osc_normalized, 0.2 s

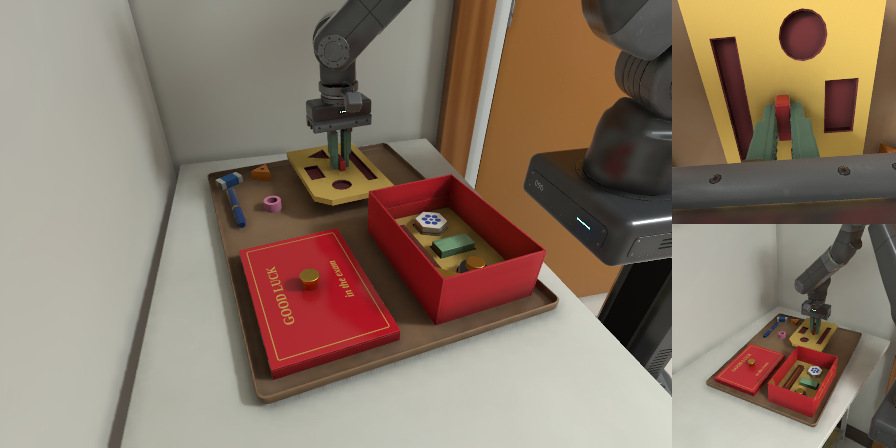R 538 -183 66, 0 0 -100, 98 18 0, 11. Base. Camera 670 538 433, -14 -81 -58, -98 18 -2

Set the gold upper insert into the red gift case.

[-0.060, 0.124, 0.222, 0.000, 0.000, 0.000, 1.00, 0.000, 0.000, 0.000]
